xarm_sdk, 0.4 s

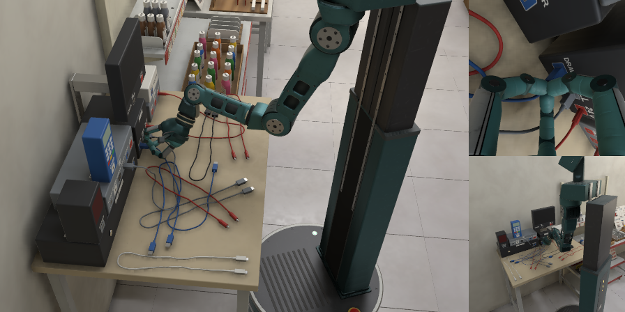R 545 -232 36, 69 -30 -67, 1 -91 41, 0, tips 0 -6 138, 7 4 135, -10 6 138. Base. Camera 654 1071 1220, -21 -69 -69, -96 28 1
arm.set_servo_cartesian([545.0, -231.7, 35.6, 148.2, -38.5, 21.5])
arm.set_gripper_position(2)
arm.move_thumb(0.0, -5.9, 138.4)
arm.move_index(6.9, 4.0, 135.1)
arm.move_middle(-9.9, 5.7, 137.7)
base.move(0.0, 0.0, 0.0)

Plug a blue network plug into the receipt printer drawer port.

arm.set_servo_cartesian([545.1, -231.7, 35.4, 148.4, -38.4, 21.4])
arm.set_gripper_position(0)
arm.move_thumb(0.0, 4.1, 130.6)
arm.move_index(1.1, 1.1, 129.2)
arm.move_middle(2.1, -1.3, 128.4)
base.move(-0.3, 0.0, 0.0)
